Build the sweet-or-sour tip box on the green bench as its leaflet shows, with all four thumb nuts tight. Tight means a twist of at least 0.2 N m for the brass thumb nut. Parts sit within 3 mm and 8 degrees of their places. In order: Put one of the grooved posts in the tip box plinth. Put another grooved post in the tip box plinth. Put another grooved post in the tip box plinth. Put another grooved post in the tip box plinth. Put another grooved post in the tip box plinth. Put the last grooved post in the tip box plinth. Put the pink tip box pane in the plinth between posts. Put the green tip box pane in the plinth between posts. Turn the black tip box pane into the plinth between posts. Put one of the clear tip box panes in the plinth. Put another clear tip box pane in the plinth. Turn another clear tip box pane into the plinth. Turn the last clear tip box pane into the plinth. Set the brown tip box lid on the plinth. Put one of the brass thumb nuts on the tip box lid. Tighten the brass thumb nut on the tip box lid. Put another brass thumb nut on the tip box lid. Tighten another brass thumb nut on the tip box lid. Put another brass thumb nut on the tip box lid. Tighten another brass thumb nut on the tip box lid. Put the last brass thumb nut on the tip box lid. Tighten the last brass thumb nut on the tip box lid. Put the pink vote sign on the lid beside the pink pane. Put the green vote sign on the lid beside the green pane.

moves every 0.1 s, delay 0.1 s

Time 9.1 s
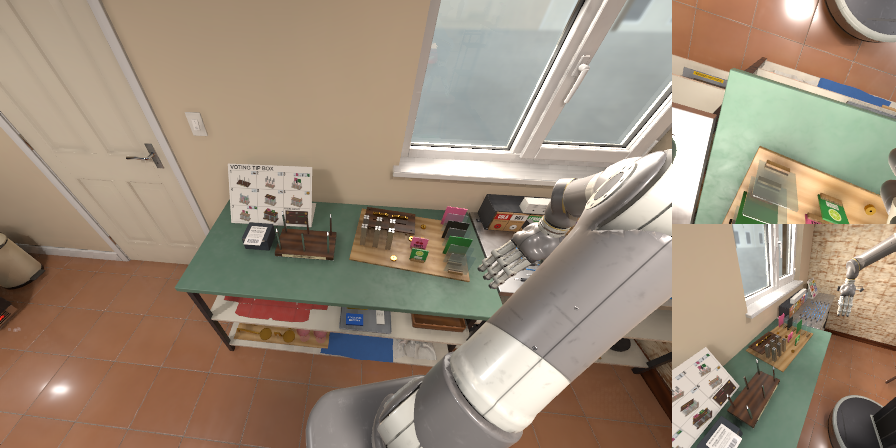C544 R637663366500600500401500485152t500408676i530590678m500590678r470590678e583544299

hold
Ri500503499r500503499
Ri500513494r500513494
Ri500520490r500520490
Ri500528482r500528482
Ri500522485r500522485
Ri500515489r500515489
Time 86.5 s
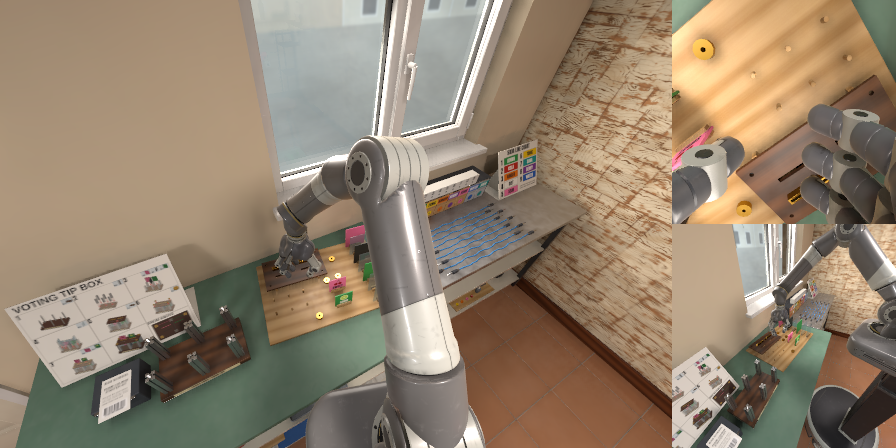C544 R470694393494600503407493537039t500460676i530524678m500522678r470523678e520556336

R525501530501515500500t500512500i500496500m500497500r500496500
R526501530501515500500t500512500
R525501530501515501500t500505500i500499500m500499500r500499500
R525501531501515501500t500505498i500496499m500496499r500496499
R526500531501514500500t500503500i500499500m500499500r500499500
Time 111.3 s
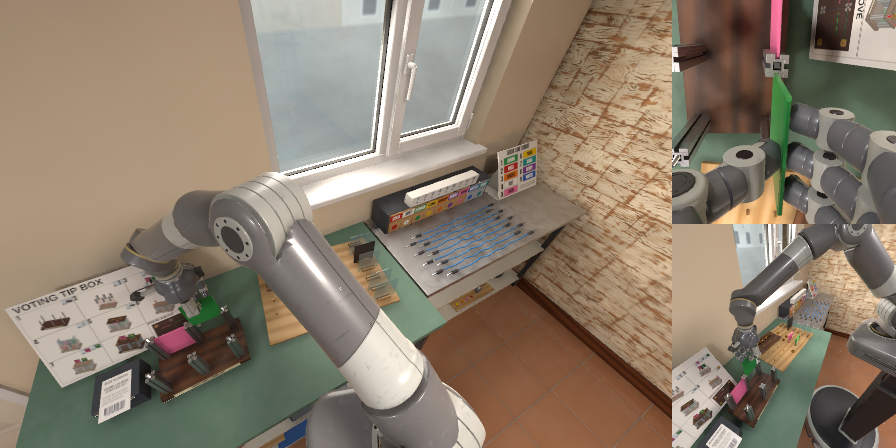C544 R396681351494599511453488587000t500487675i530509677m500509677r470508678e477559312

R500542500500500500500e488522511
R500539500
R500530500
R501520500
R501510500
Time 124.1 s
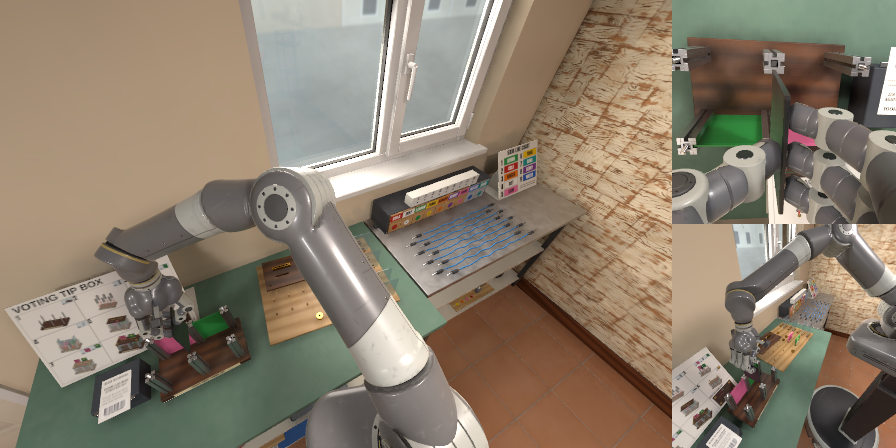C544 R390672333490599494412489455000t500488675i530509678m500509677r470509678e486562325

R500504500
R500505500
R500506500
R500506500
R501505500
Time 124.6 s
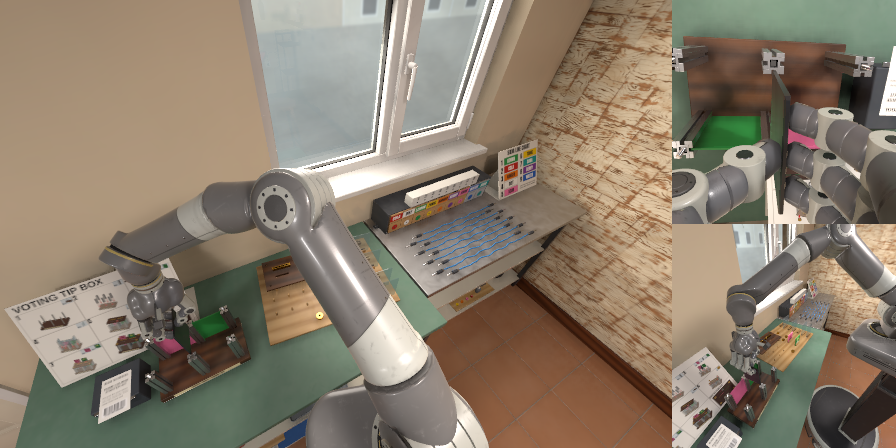C544 R390675333490599494412488455000t500488675i530509678m500509677r470509678e486563326

hold
hold
hold
R500511500
R500523500
R500534500
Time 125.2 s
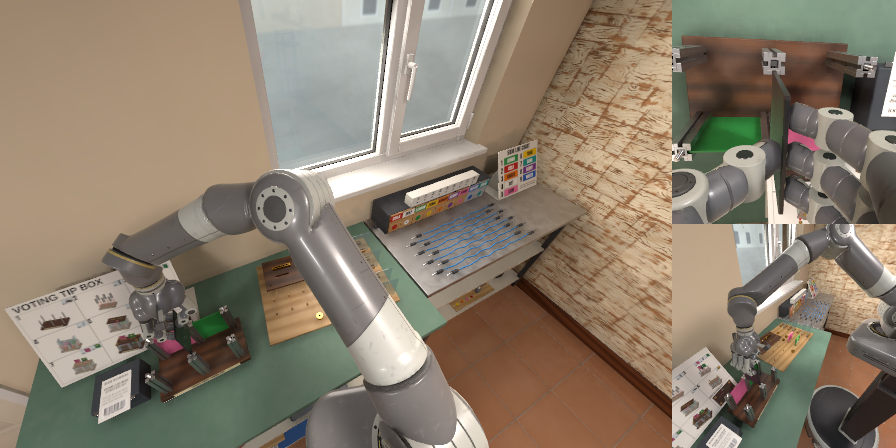C544 R390677333489599494412488455000t500488675i530509678m500509677r470509678e485564326

R500540500
R501543499
R500540500
R500530500t500521490r500489496
R501519500
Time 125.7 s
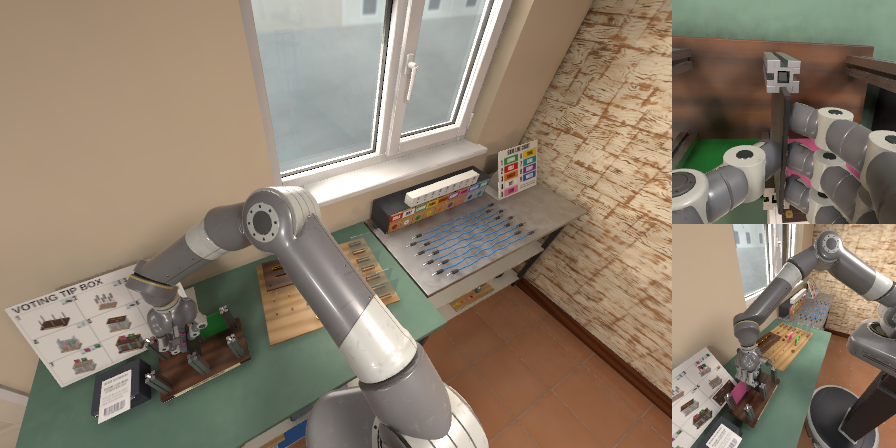C544 R390699333490599494412488455000t500488675i530509678m500509677r470509678e479575330

R501509500
hold
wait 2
Rt500511495i500493497m500494497r500494497
Rt500499500i500499500m500499500r500499500
Rt500498500i500502500m500501500r500501500
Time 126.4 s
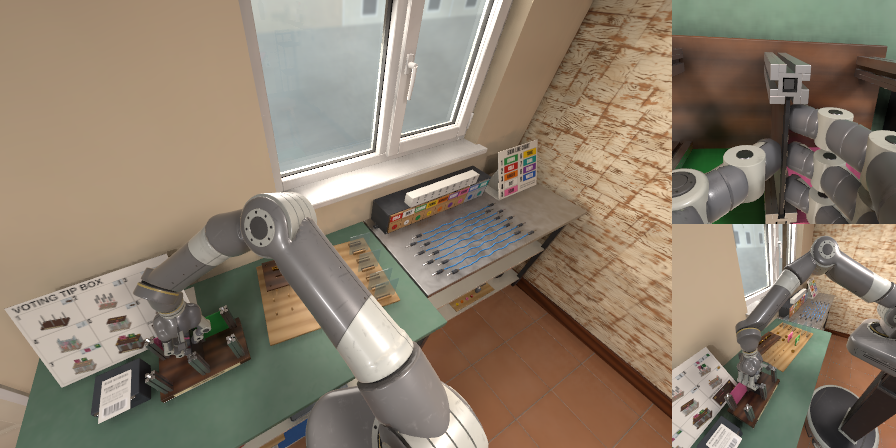C544 R390704333489599495412488455000t500487675i530509678m500509678r470509678e477578330

Rt500498500i500503500m500503500r500503500
Rt500497500i500504500m500504500r500504500
Rt500494500i500507500m500507500r500508500
hold
Rt500497500
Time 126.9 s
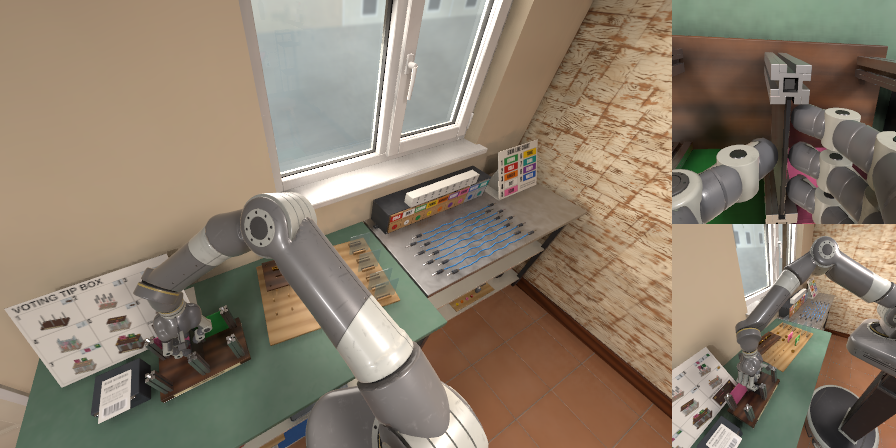C544 R390704333490599494412488455009t500482675i530515678m500515678r470515678e477578330

Rr500502500
hold
R500494500
R500483500
R500476500
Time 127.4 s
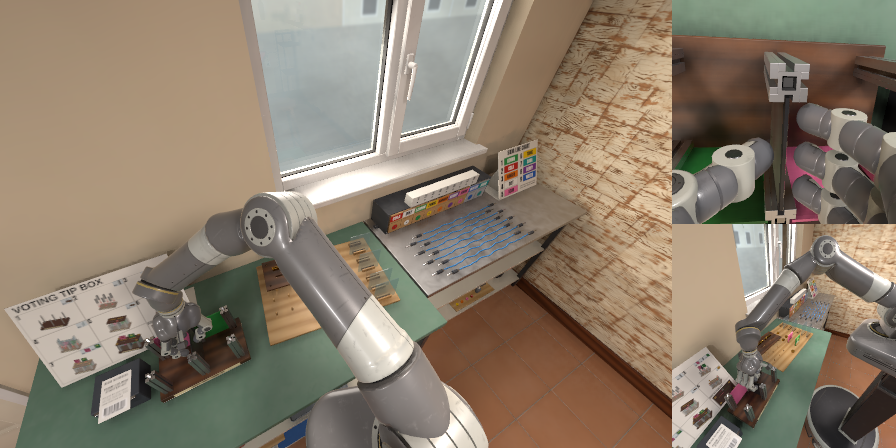C544 R390702333489599494412488455014t500480675i530518678m500518678r470518678e478577330

R501477500
R505484503500500500500
R512490509
R521494516
R530495522e525492512
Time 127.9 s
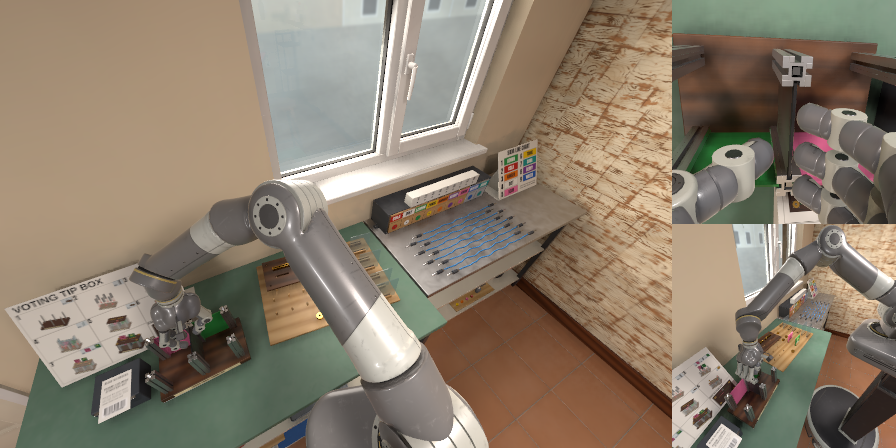C544 R395693337489599495412488455014t500480675i530518678m500518678r470518678e485569330

R538496528
R544496533
R547496535500501500500
R548496536500502500500
R548496536500506499500
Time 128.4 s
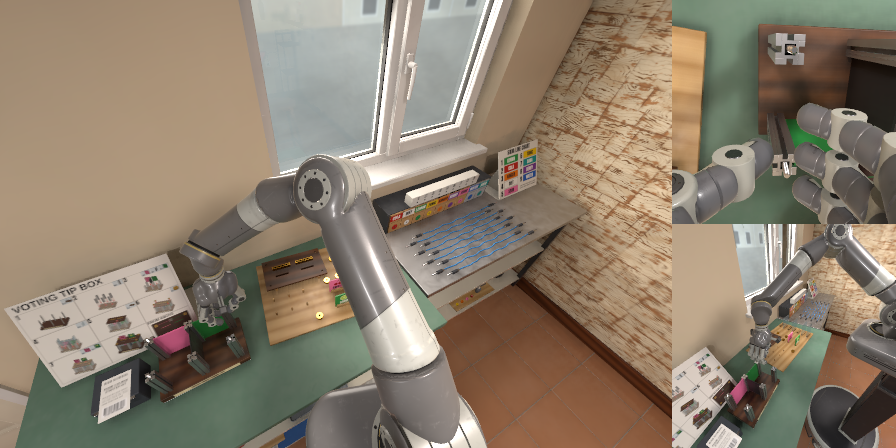C544 R417691353489599495411488456014t500480675i530518678m500518678r470518678e500564336

R548497536499513499500
R548498536499518499500
R547499537500520499500
R546499537500521500500
R546500537500523500500
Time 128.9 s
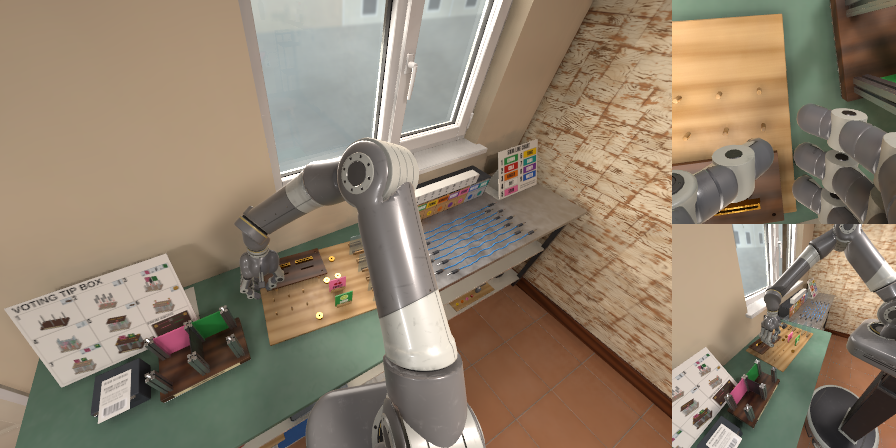C544 R446689375488599498402488488014t500480675i530518678m500518678r470518678e520558337

R547501538500525499500e522497502
R547501538500526499500
R546501539500526500500
R545502539500526500500
R545503539500526499500
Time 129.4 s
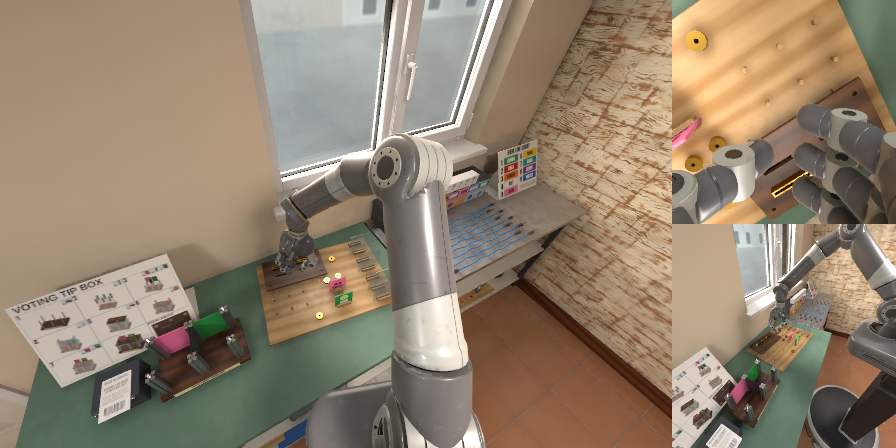C544 R470690395488599503406488532014t500480675i530518678m500518678r470518678e530557338

R544503539500526499500
R544503539501526499500
R544503539501525499500
R545503540500524500500
R545504540500523500500
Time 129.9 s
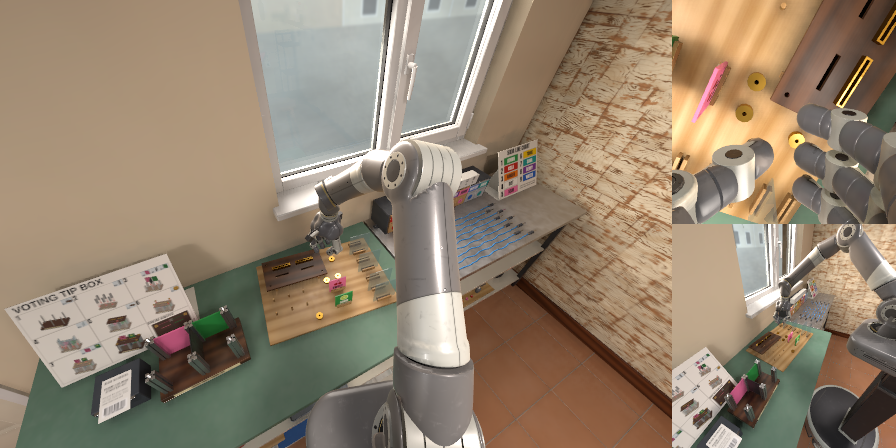C544 R497692419493599508436489576014t500480675i530518678m500518678r470518678e537563343

R544504540501522500500
R544504540501519500500
R542505538500515499500
R537505534500511499500
R530505528501506500500
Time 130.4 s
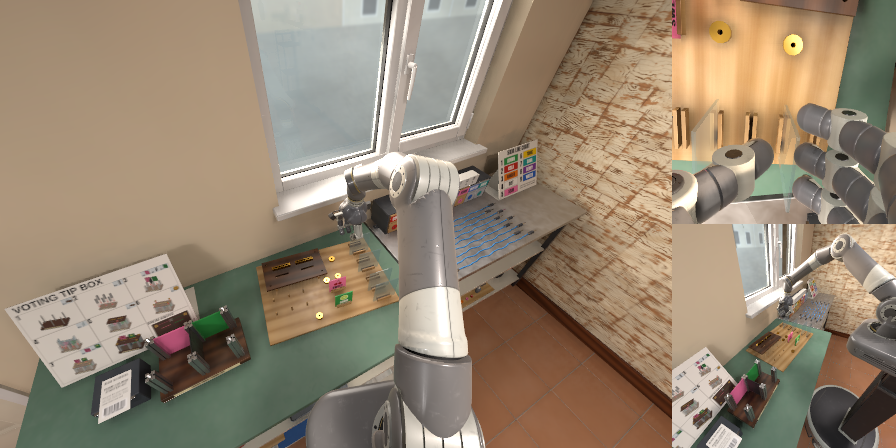C544 R519694438496600509463490592014t500480675i530518678m500518678r470518678e541573349

R523504520
R516506513
R507509506
R501509502e503506502
R500504500e503502500
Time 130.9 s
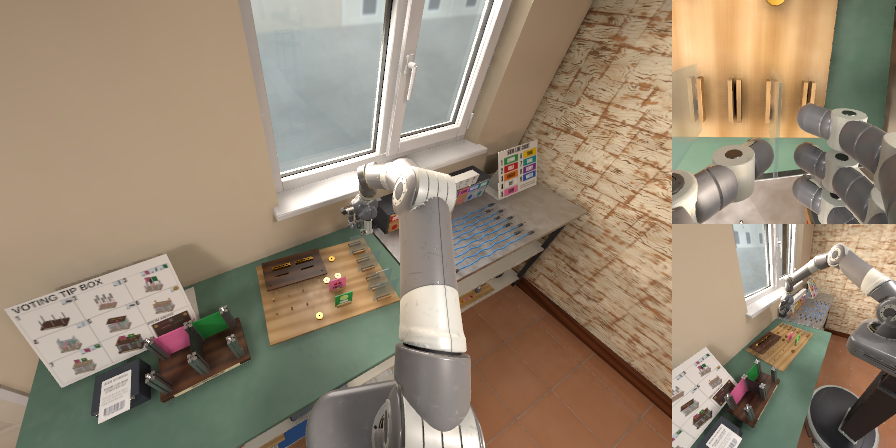C544 R528698446496599510466489593014t500480675i530518678m500518678r470518678e544582353

Re501500500
hold
hold
R500510500501501500500
R501521500
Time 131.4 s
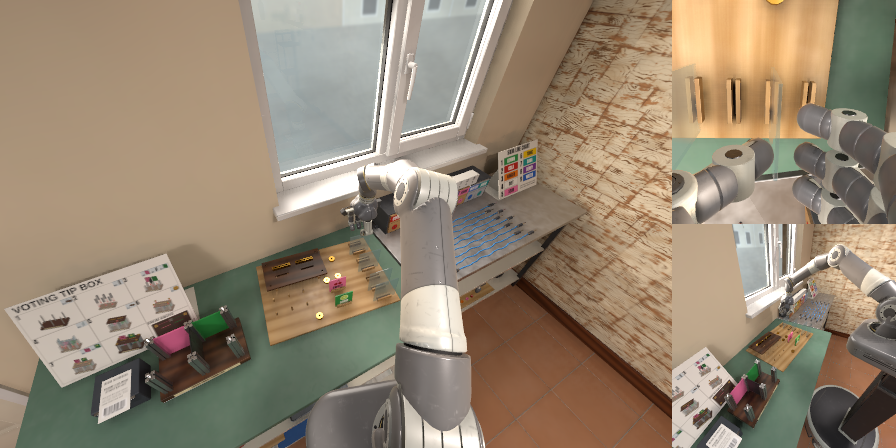C544 R528699446496599511466489593014t500480675i530518678m500518678r470518678e545582354

R500524499
R500519500
R500510500
hold
hold
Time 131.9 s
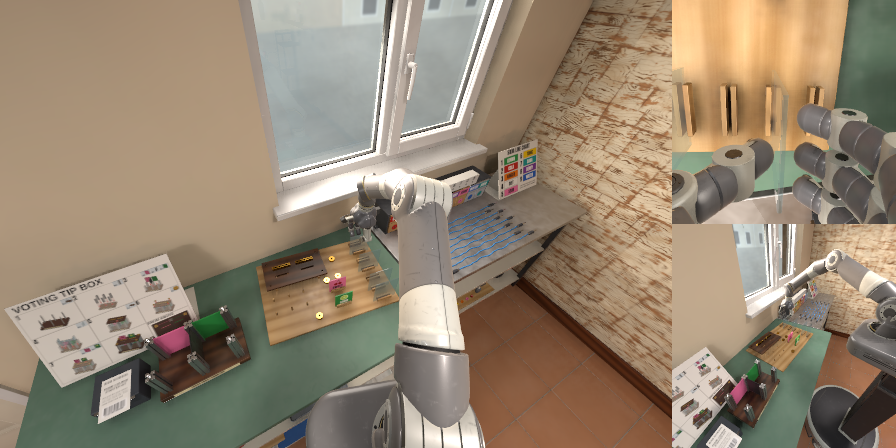C544 R528708446496599511467488594014t500480675i530518678m500518678r470518678e545588356

hold
Rt500504500i500495500m500496500r500495500
hold
Rt500504500m500496500r500495500
Rt500504500i500495500m500495500r500494500
Rt500504500i500495500m500495500r500495500
Rt500504500i500495500m500495500r500494500
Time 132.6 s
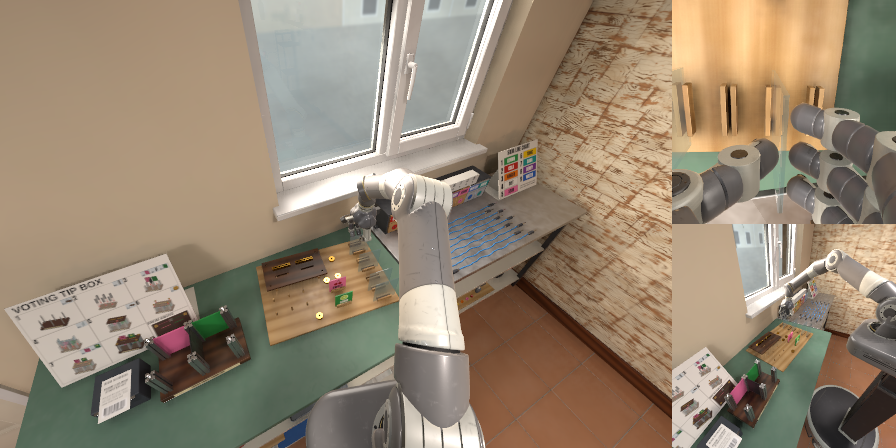C544 R528708446496599511467488594006t500484675i530513678m500513678r470513678e545588356

Rt500499500i500495500m500495500
Rt500507497i500496498m500497498r500496498
Rt500516492i500493496m500493496r500492496
Rt500524488i500490495m500491495r500489495
R500496500i500490495r500489495
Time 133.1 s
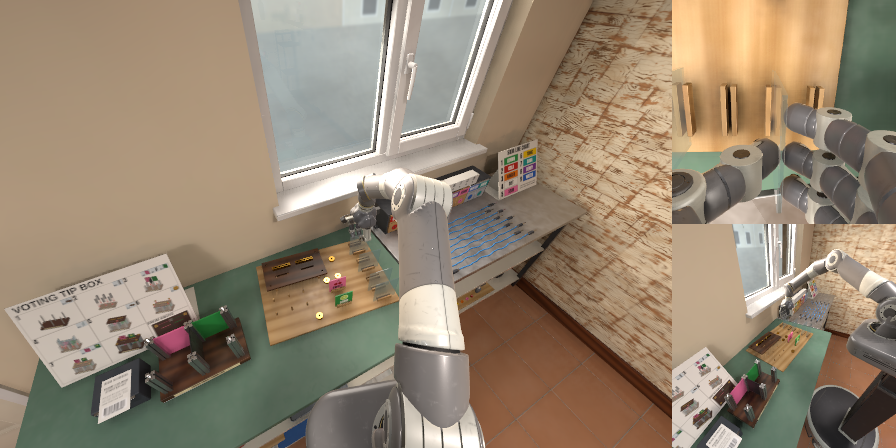C544 R528708446496599511467488594000t500486675i530509678m500509677r470509678e545588356

R500489500i500489495m500490496
R500484500
R500482500
R500486500
hold
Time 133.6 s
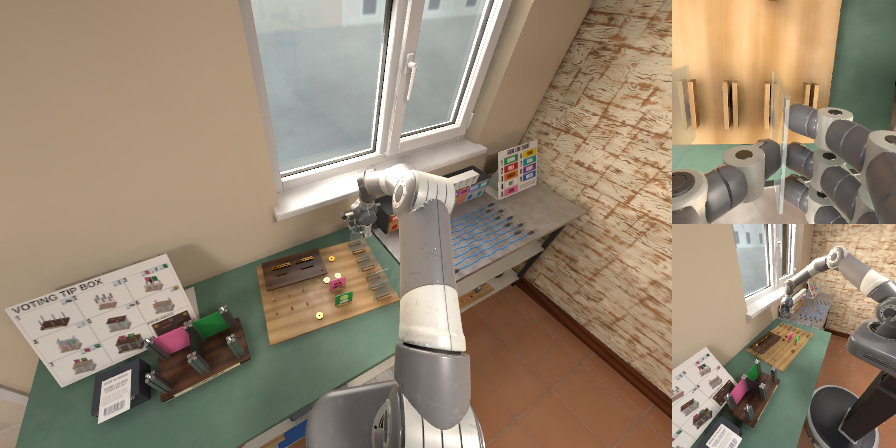C544 R528702446496599511467488594000t500487675i530509678m500509677r470509678e545584354

R500499500
hold
hold
R494496494
R487493488
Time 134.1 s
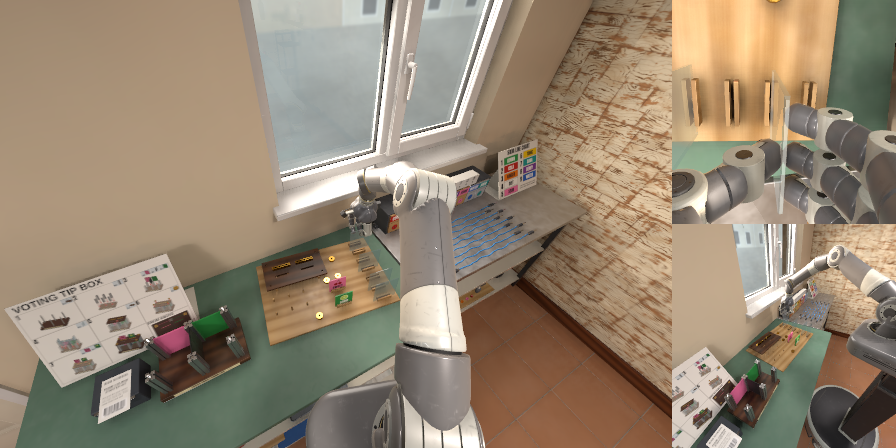C544 R528701446496599511467488594000t500487675i530509678m500509677r470509678e545583354

R477490480
R470489473
R463488467
R458488463
R455487461e481474483
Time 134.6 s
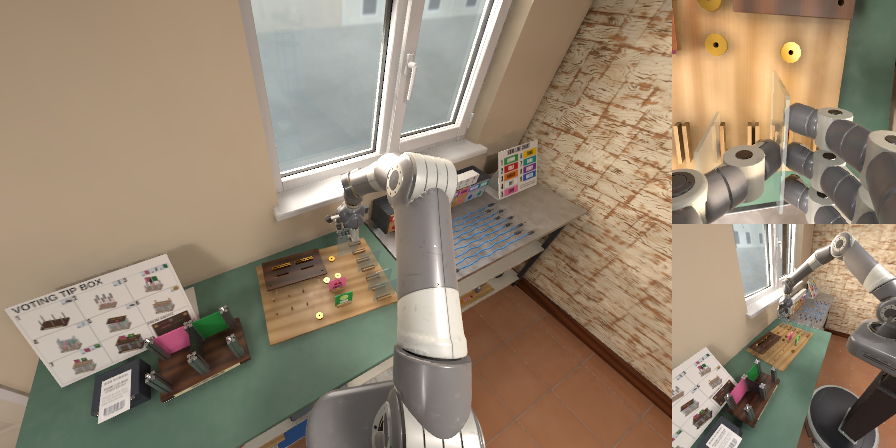C544 R512695432496599512467488594000t500487675i530509678m500509677r470509678e539571348

R456487461499499500500e482476483
R456487461e480478482
R455488461499499500500
R455489460499498500500
R456488461499498500500
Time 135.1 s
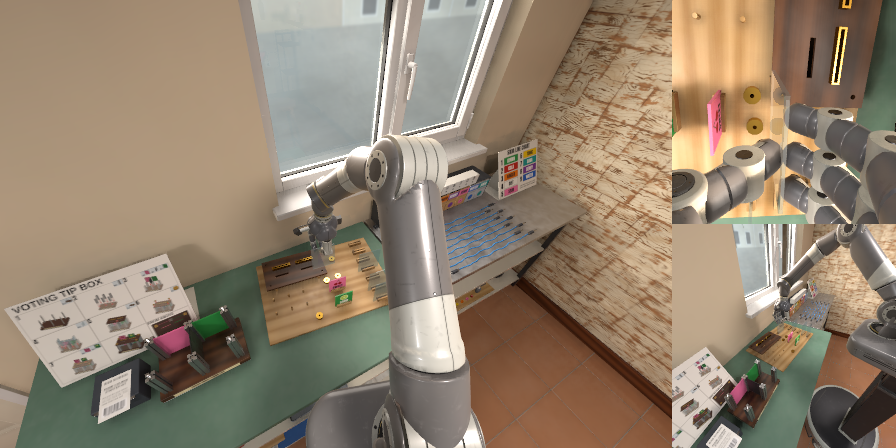C544 R487688410496599511466488593000t500487675i530509678m500509677r470509678e528557337

R457488461500498500500
R456489460500498500500
R456489459499498500500
R456489459499498500500
R457489460500498500500
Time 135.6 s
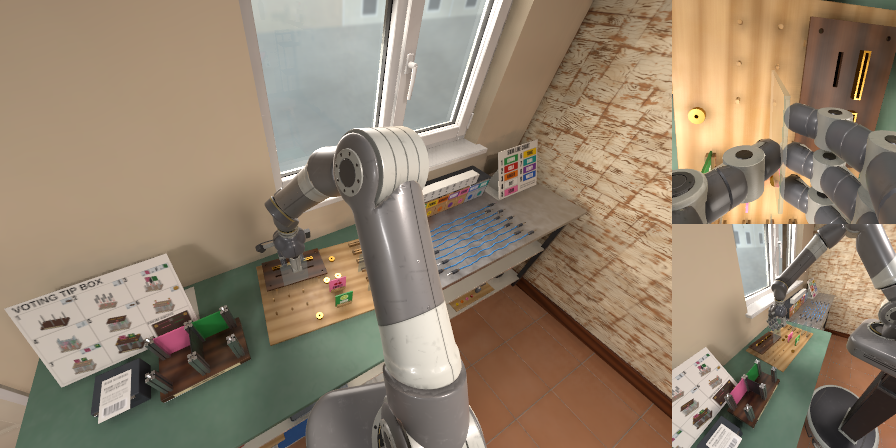C544 R462682388496599511462488592000t500487675i530509678m500509677r470509678e515548326

R457490460500498500500
R457490459499498500500
R457491459499498500500
R457490459500498500500
R457490458500498500500
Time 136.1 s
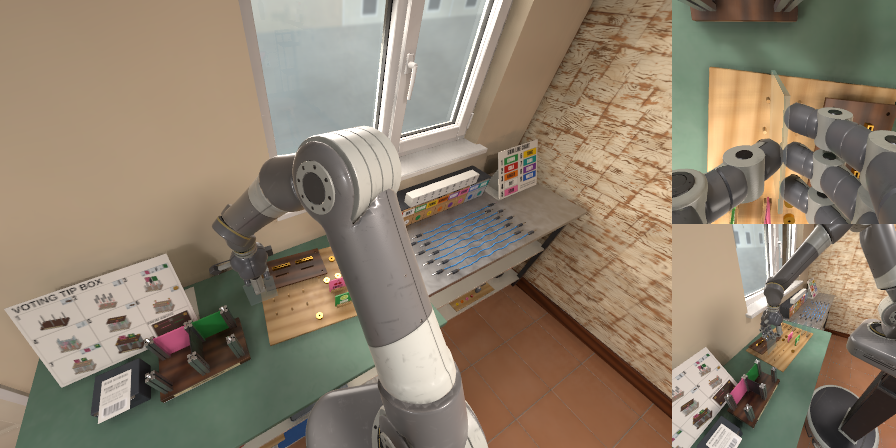C544 R438676365495599511459488590000t500487675i530509678m500509677r470509678e504544315

R457491458499498501500e483500488
R457491459499498501500e483501489
R457491459e480503488
R457491458500498500500e479504487
R457491458e478506486
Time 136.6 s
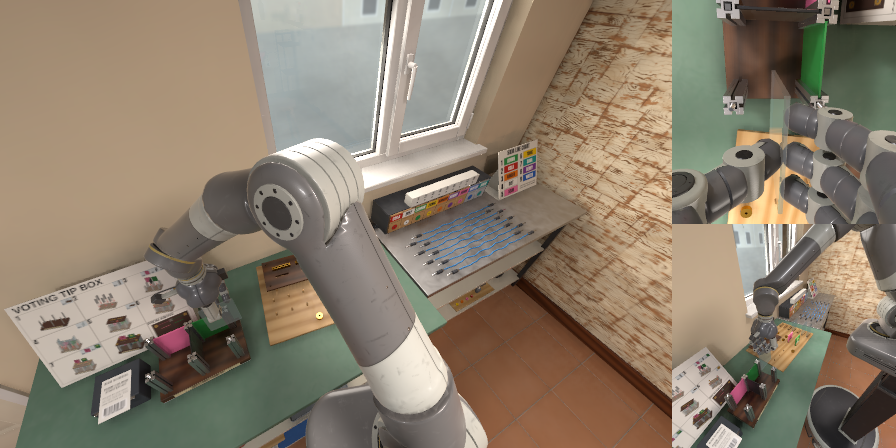C544 R413672342495599510456488589000t500487675i530509678m500509677r470509678e493544308

R458491459e478507486
R459492460e477509487
R462492462500499501500
R468495468
R475497476
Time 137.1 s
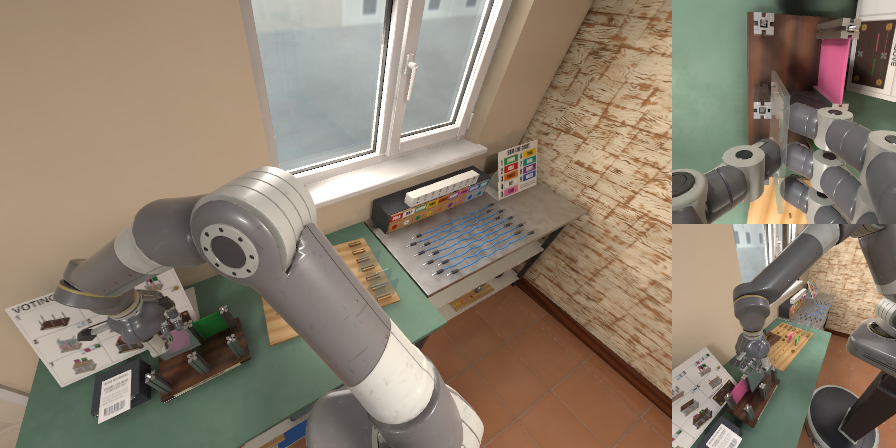C544 R391667320494599510454488588000t500487675i530509678m500509677r470509678e481549300

R484501484
R491506491
R497512497
R500515500
R500509500
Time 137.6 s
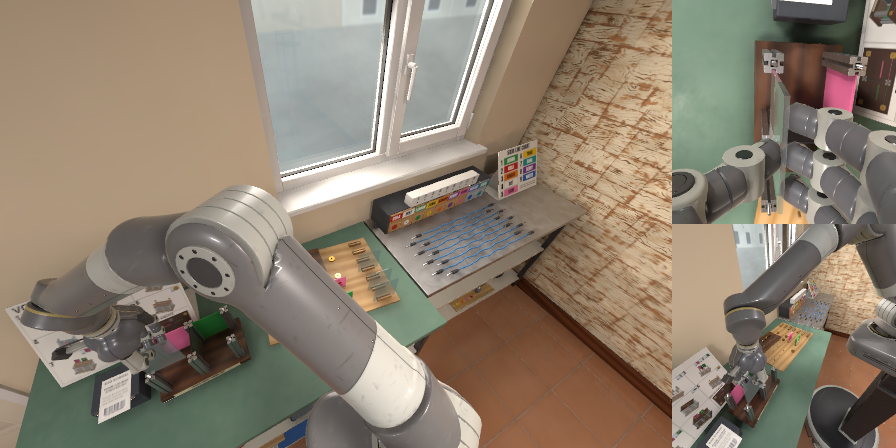C544 R384671314494599510454488588000t500487675i530509678m500509677r470509678e474553298

R500502500r500488494
R501500500500500500500
hold
hold
hold
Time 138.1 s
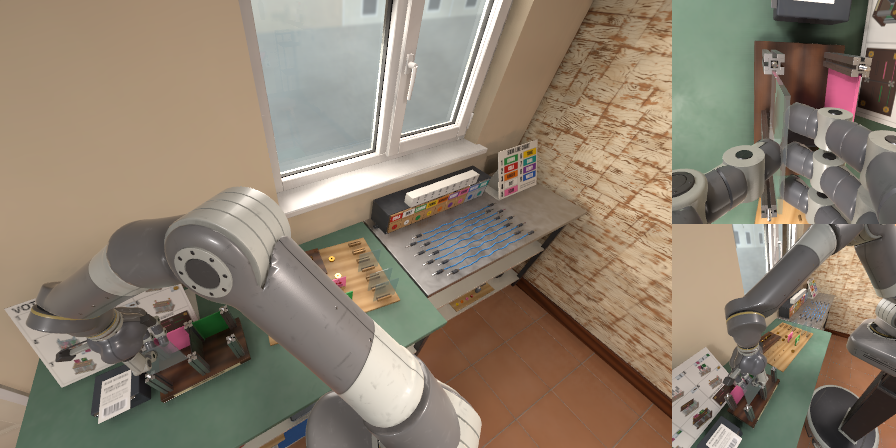C544 R384672314494599510454488588000t500487675i530509678m500509677r470508678e473554298

R501501501
R502503502501500500500
R502505502
R501506500
R500506500
R500505500
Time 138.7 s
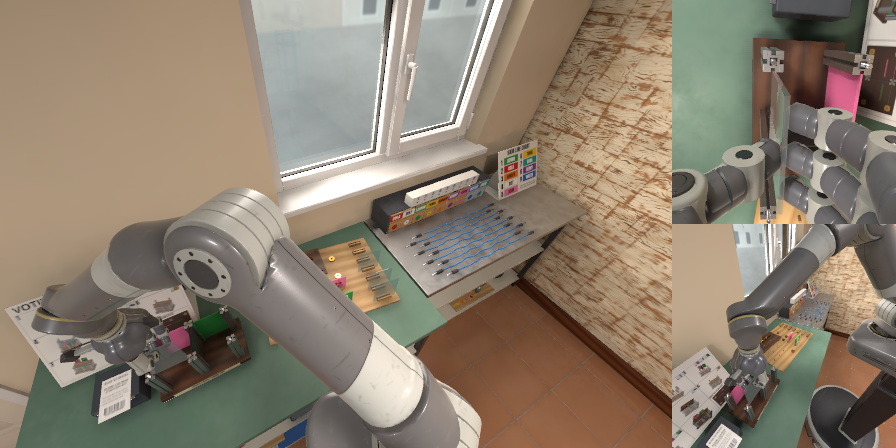C544 R385674315494599511454487588000t500487675i530509678m500509677r470508678e473554298

hold
hold
hold
hold
R500511500
R500523500
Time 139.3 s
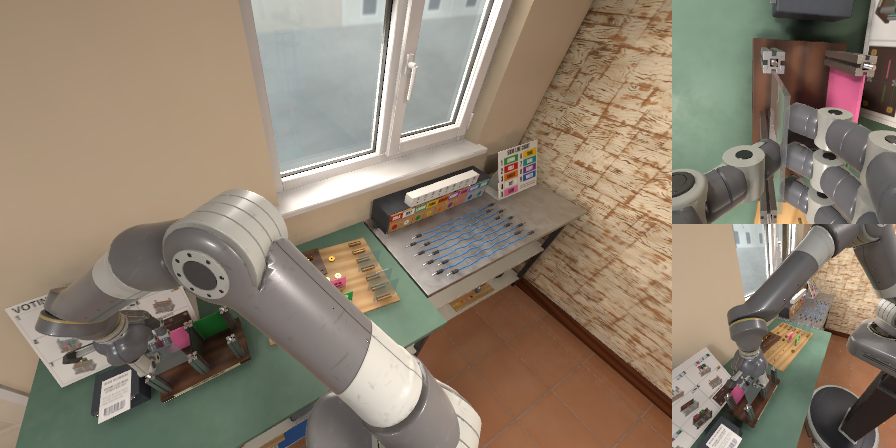C544 R385676315494599511454487588000t500487675i530509678m500509677r470508678e472555298

R500534500
R500541500
R501542500
R501539500
R501531500
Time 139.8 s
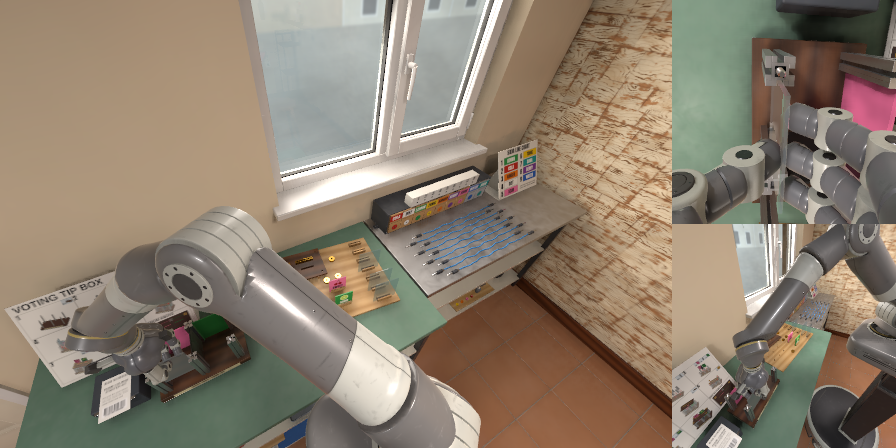C544 R385695315495599511454488588000t500487675i530509678m500509677r470508678e465564300

R500520500
R500509500
hold
hold
Rt500516492i500491496m500493497r500491496
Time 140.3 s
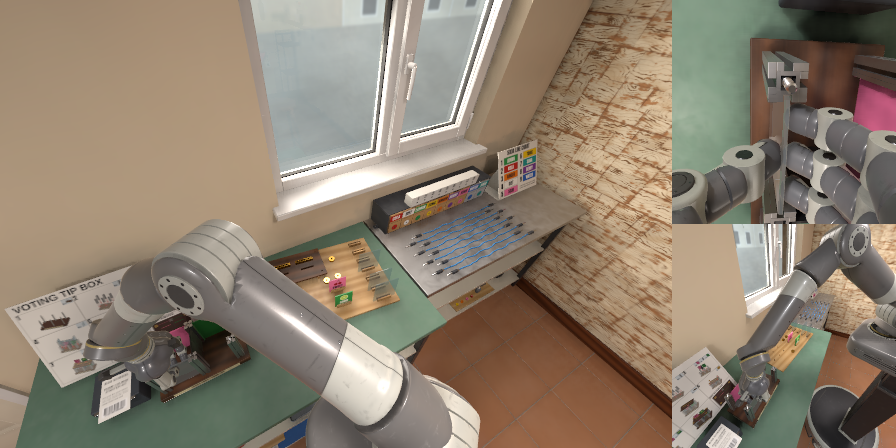C544 R384704315494599511454487588000t500487675i530509677m500509677r470508678e461569301

Rt500505498i500497499m500498499r500497499
Rt500499500i500501500m500501500r500501500
Rt500498500i500502500m500502500r500502500
Rt500497500i500503500m500503500r500503500
Rt500496500i500504500m500504500r500504500
Rt500494500i500507500m500506500r500507500
hold
Rt500498500
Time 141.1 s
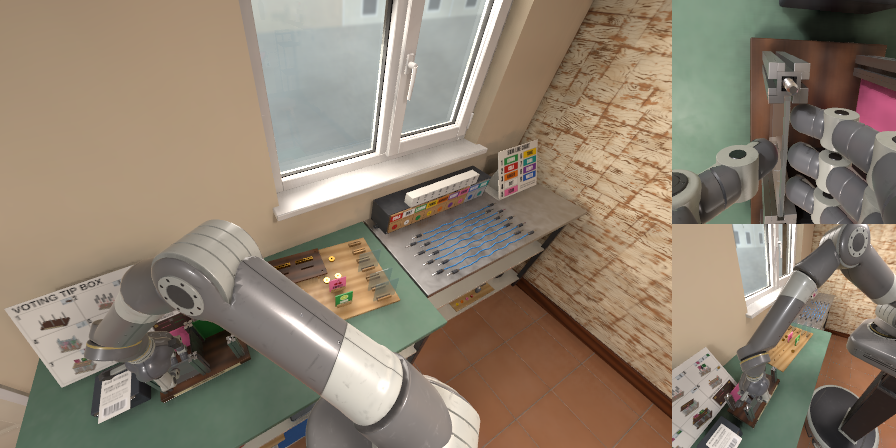C544 R385705315494599511454487588008t500482675i530514678m500514677r470514678e461569301

Rt500499501m500502501
R500498500
R501489500
R501479500
R501477500
